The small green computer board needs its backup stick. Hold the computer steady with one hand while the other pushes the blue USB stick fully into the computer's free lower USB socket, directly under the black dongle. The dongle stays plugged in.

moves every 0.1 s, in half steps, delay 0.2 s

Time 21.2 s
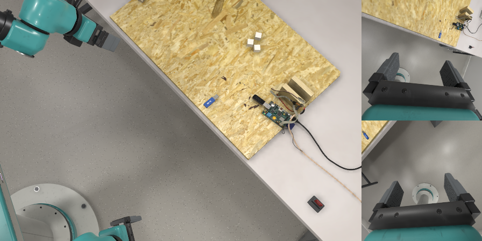C571 R483747262542588520527509404094 L454740392552585514569469435094

hold
R508504506495490496500 L507504498494494498500
R519510518488476493500 L517512491483482496497
R538518538477456484500 L535526482467466494500
R559528557466436475500 L553538476450450489496
R572534567460424470500 L564546471442438487500
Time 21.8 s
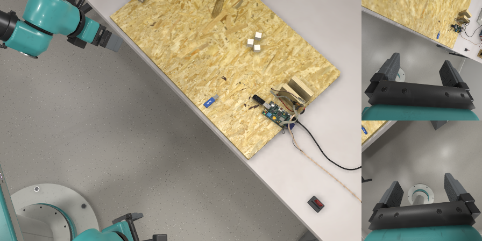C571 R487749266544588520544498410094 L458743390552585510576459450091

R575536570457418468500 L563546469438434489497
R573536571453416465500 L561542472436434490500
R575534573452418461500 L560542473437434493497
R563528563458430466500 L549536477447444496500
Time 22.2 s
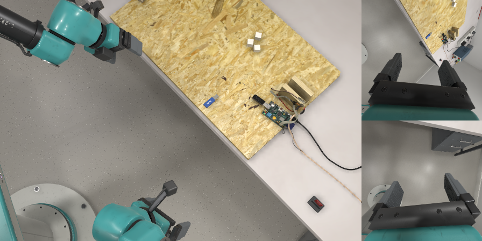C571 R503757281552583520581460457094 L472753384557582498582444513084

R545520543470450476500 L532524485463462498500
R530514529478466483500 L522514492473472499500
R527512527480470484500 L521516493476476498500
R527512527480470484500 L519516492476476498500
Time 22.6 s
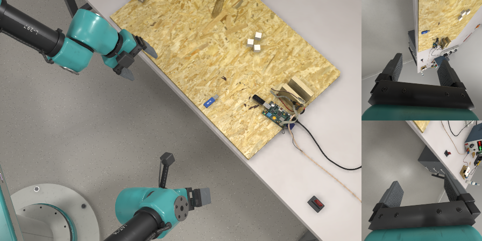C571 R514762292559578522579439505094 L480759380559580492569454556081

R529514528478468483500 L520516491474474500496
R533516532475464480500 L523518490470472502500
R535518533472460478500 L526518490466470501500
R535516536472460478500 L526520490464468500500
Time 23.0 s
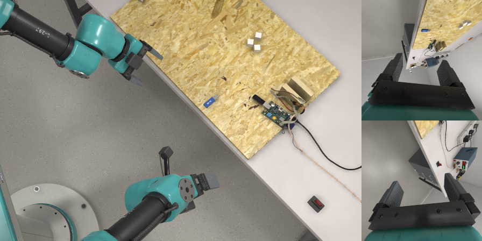C571 R521765298563574524565433535094 L485762378561578489555467576077

R539518541467454474500 L527522488460464502497
R550526550455442467500 L534528486449454503500
R559530557447434460500 L540534486439446505496
R561532561444430455500 L544534484434442506500
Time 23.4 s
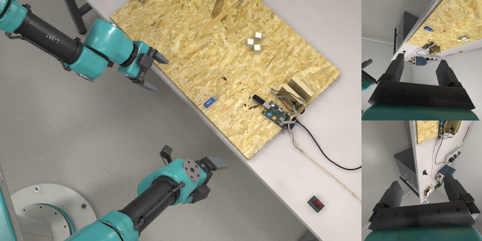C571 R530770307567568529532438572094 L491767375564575484530496595074

R558532562440428450500 L541534484431442506497
R557532561439430449500 L541534487429442505500
R558530559437430447500 L541534487428440507496
R553530555436432446500 L538532487428440507500
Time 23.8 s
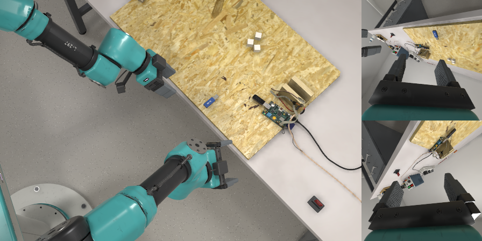C571 R543777320572558538470477593094 L500775372569568476486545588067

R550530556437434444500 L536532487428442507497
R547530553438436443500 L535532492429442505500
R544528548438438443500 L533530493432442502497
R536524539446448449500 L528526494442448499500
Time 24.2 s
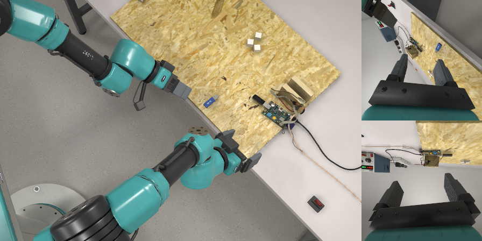C571 R555783332572550548432539562094 L509782369577559475452579538060

R532520533452454454500 L524524496450454499500
R528518530455458457500 L521520496456456498496
R524520524458462459500 L520518498458456498500
R523518523463464460500 L518518499463458496500
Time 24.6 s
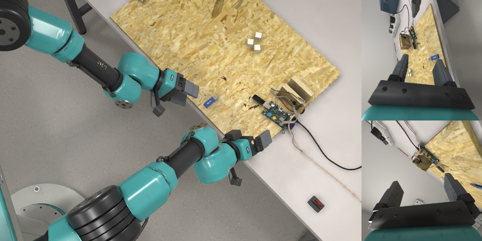C571 R562788340570545556439578512094 L514788368585550484448584485053

R523518523463464460500 L517520501463458496497
R521518525457460455500 L517520501458450495500
R523520526452456449500 L516520505458450492500
R517516521464468461500 L509514505474470494500
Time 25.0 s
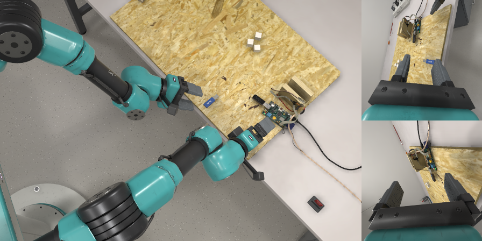C571 R567792345566543561468590471094 L518792368589545499463574444050

R505506509487486484500 L503506502491490498500
hold
hold
R500500500
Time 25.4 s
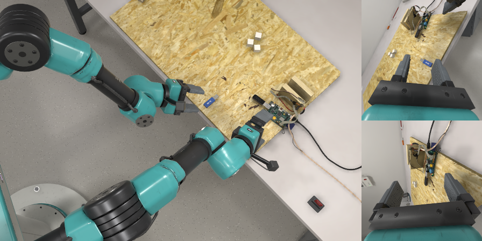C571 R570794348564542564490588453094 L519794369590543507473567431050

hold
L500498500
L503496500
hold
L500498500
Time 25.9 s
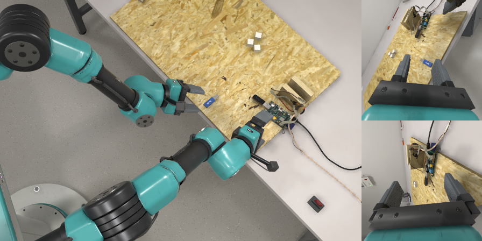C571 R570794348564542564489588453094 L520793369590543507473567431050

hold
L500500500
R500500500497500498500 L500502500499498502486
R503502502490492490500 L502504501491488498500
R507506508481480479500 L504508501481476495500
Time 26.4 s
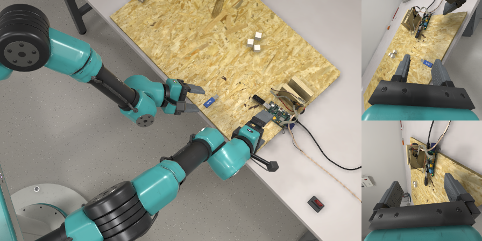C571 R570794348565542564490588453094 L520793369590544507473567431046

R516512512464466461500 L509516502466456491500
R519514518453456447500 L512522504454440484500
R519516518448452440500 L512526504449432480500
R521512519447452438500 L509524505451430479500
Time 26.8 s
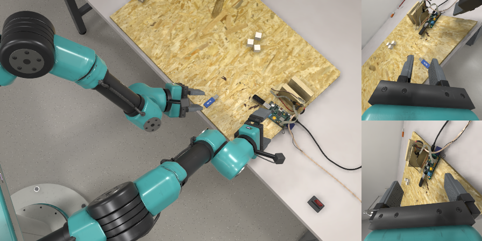C571 R573796350560542568525571434094 L521796369588541525502549413036

R521514519449452436500 L506524505452430477500
R519516518452454439500 L508524503456434478500
R516512512463464453500 L506520502468450482500
R509508507477478468500 L502514501479466488500
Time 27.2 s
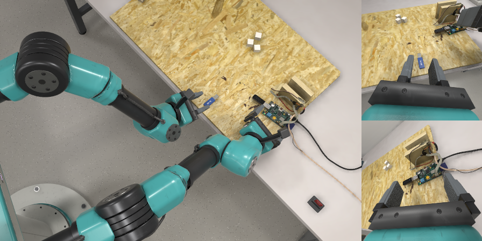C571 R577799355555544571572518433094 L523801370574542553553512416036

R505502504490490484500 L500506500488482493500
R502500501498496496500
L500500500
hold
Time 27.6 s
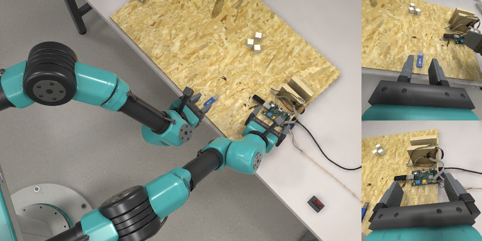C571 R578800356554544572580500440094 L524803370567543560567500425036

R500500500
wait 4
L500502500
L499504502
hold
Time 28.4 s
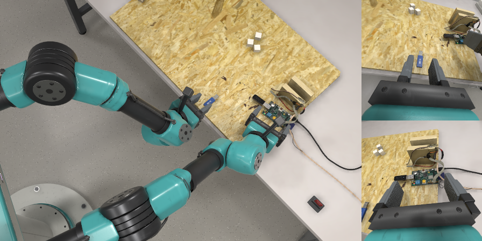C571 R578800356554544572580500440094 L524803370568543560566500425036

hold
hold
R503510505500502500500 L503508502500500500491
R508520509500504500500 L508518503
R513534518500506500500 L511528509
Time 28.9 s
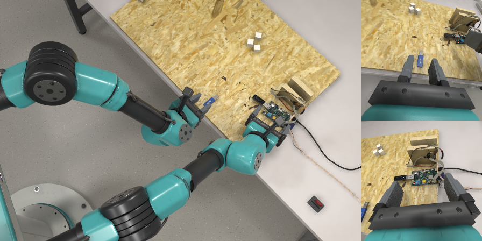C571 R578800356554544572580500440094 L524804371568543560566500425036

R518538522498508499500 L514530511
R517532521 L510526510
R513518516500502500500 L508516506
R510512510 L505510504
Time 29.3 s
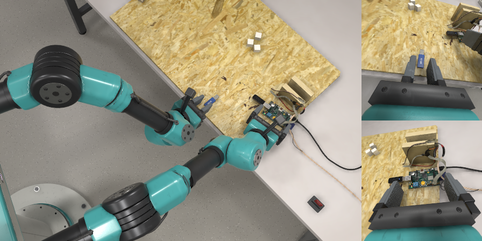C571 R581807360557544569577500436094 L526810373567543560566500425027

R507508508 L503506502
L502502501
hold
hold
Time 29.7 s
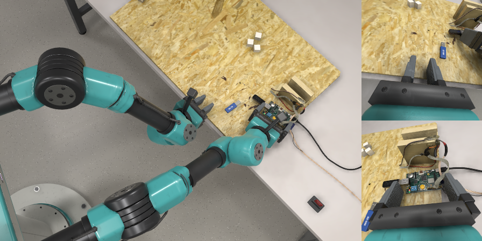C571 R583810362557544569577500436094 L527812373567543560566500425027

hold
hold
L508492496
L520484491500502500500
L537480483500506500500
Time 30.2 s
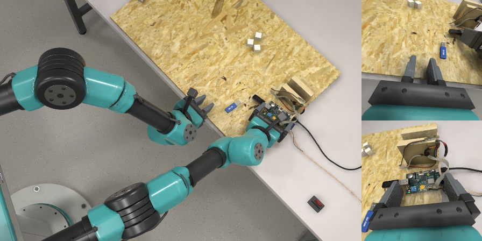C571 R583810362557544569577500436094 L528811373568543560566500425027

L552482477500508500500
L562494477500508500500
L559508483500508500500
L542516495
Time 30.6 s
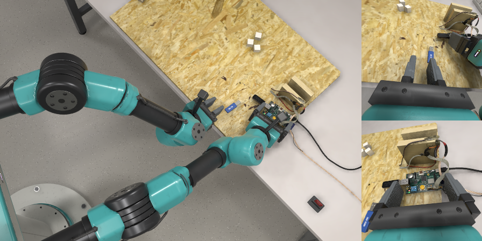C571 R583810362558544569577500436094 L538808369570543556562500422027

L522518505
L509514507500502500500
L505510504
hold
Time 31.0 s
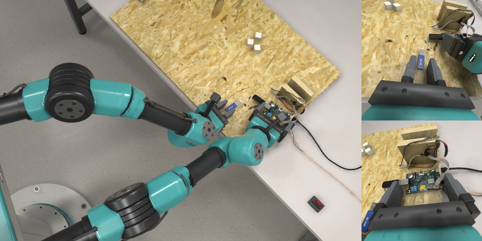C571 R583810362557544569577500436094 L544811368572543555560500420027

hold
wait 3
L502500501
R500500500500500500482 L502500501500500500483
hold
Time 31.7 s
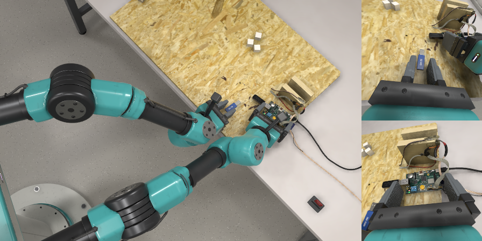C571 R583810362557544569577500436094 L545812369572543554560500420027

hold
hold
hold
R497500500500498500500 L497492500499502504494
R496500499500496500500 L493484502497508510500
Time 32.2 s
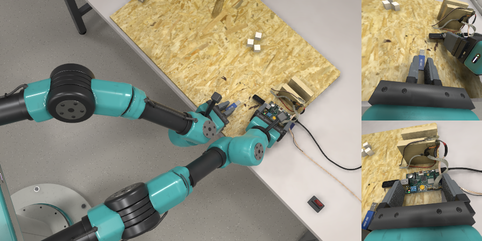C571 R583810361558544569577500436085 L545812369572543554560500420016

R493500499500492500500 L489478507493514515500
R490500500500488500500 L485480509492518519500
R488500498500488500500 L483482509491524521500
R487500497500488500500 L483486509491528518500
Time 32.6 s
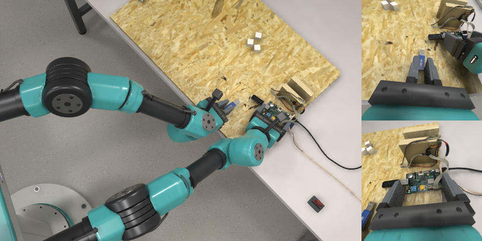C571 R582810362555544571579500439085 L543808370572551548554503416016

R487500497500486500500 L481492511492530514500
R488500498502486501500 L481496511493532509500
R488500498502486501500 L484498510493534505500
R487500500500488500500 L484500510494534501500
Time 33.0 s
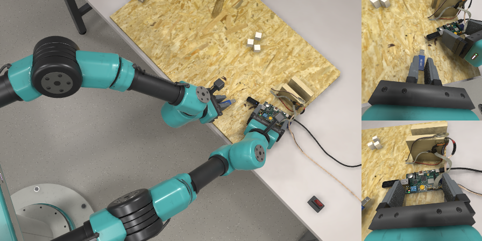C571 R580810361548544576585500447085 L539806372573562530535503407016

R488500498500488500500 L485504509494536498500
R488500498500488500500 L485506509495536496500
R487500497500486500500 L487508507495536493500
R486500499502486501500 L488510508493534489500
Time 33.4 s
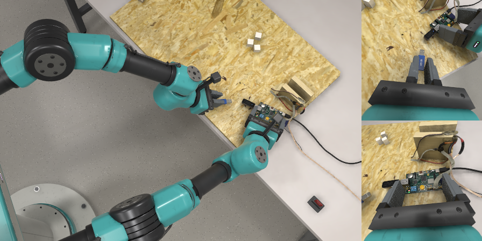C571 R577810361540544580589500455085 L536806374578563507510499401016

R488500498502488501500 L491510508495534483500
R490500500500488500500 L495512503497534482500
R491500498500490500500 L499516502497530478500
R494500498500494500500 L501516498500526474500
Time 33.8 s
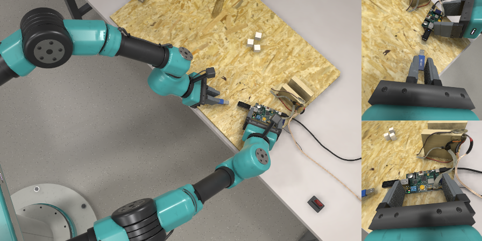C571 R574810361532544584593500464085 L534808375582555485484496401016

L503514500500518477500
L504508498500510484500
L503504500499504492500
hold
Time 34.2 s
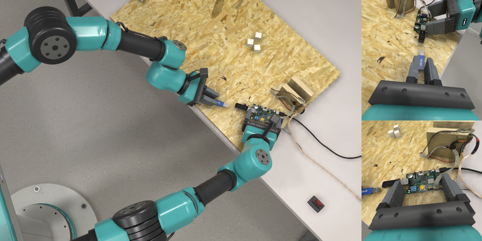C571 R573810361529544585595500468085 L534810375586541471468500405016

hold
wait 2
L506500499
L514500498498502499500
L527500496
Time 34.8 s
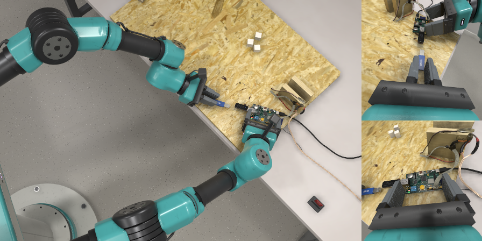C571 R573810361529544585595500467085 L534811375587539470467500406016

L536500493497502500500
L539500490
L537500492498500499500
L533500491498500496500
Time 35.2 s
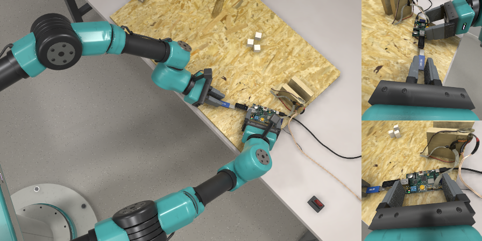C571 R573810361529544585595500468085 L541811373586538467465499406016

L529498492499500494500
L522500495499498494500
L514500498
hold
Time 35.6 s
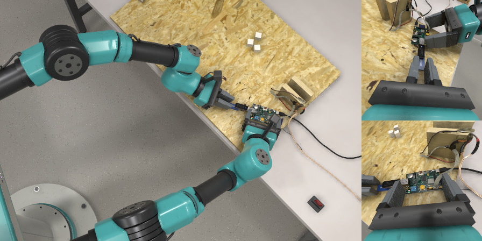C571 R573810361529544585595500468085 L548811372587536467465499406016

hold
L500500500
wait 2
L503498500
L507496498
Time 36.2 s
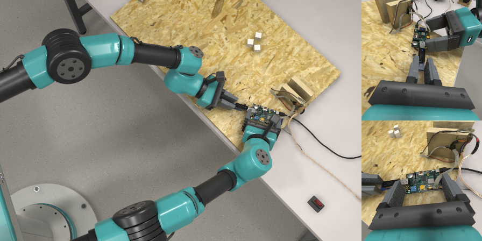C571 R573810361529544585595500468085 L549811371588535467466499406016

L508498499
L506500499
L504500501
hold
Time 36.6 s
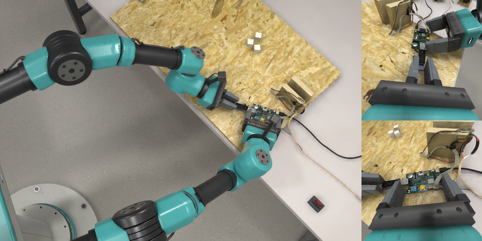C571 R573810361529544585595500467085 L550810371588535467466499406016

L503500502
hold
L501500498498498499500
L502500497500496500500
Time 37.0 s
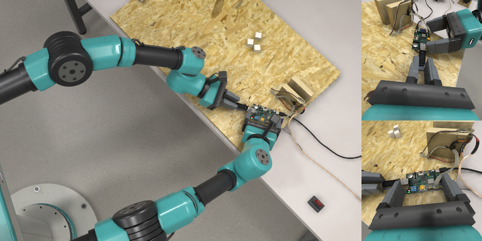C571 R573810361529544585595500467085 L551810371588535467465499406016

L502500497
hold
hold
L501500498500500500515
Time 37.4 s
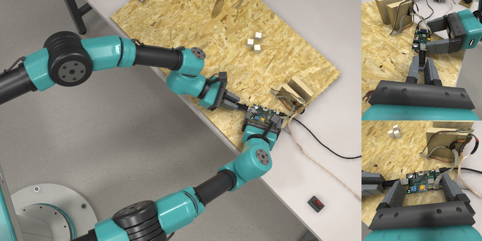C571 R574810361529544585594500467085 L551810371588535469467499406016

L501500498500500500508
hold
hold
L497498500504502498518
L492494504513504500500
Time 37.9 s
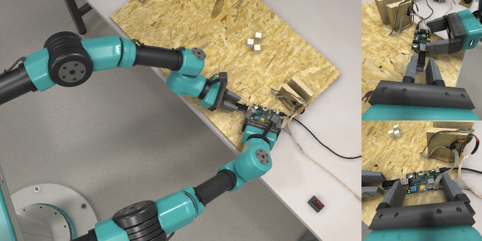C571 R573810361529544585595500468085 L551810371588535469467499406024

L491492505529510502500
L493492505549520506500
L496494502562528509500
L499494504567532510500
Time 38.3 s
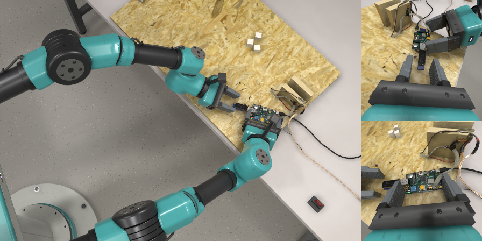C571 R573810361529544585595500468085 L549809372586540469461513409042

L502496504565534511500
L504498501562538511500
L506500499560542512500
L507504501561546513500
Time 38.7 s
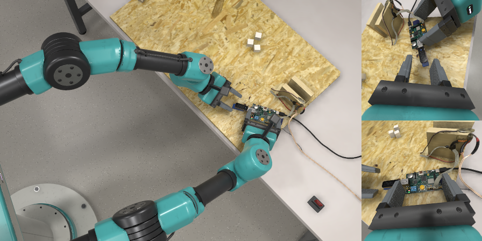C571 R573810361529544585595500468085 L549808372576560473439549437042

L507506501560550515500
L508508499556554516500
L506512499552552516500
L503512500538544513500
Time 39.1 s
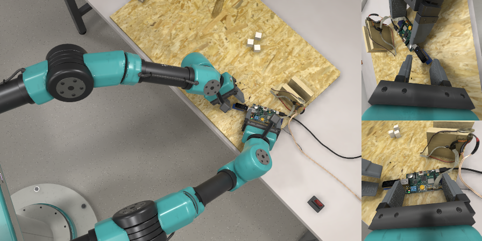C571 R573810361529544585595500468085 L551809373560577478420559489042

L503510500525532510500
L502508501513516506500
hold
hold
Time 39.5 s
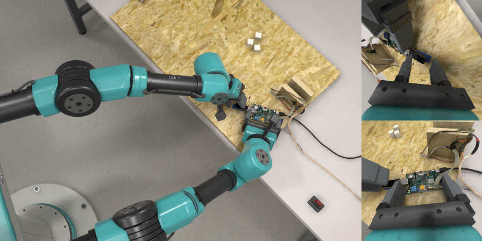C571 R573810361529544585595500468085 L551811373547586483418550528042

L500500500500500500500
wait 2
L504504498
L507508498500498500500
L507506498
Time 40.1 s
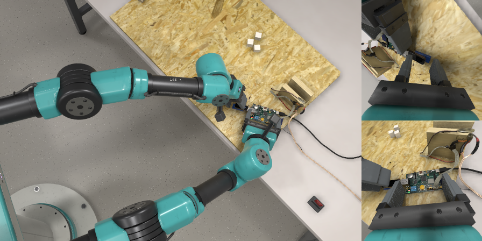C571 R573810361529544585595500468085 L552812372547587483418550529042

L507502498
L507498498499500494500
L506496499497500490500
L504494501496500486500
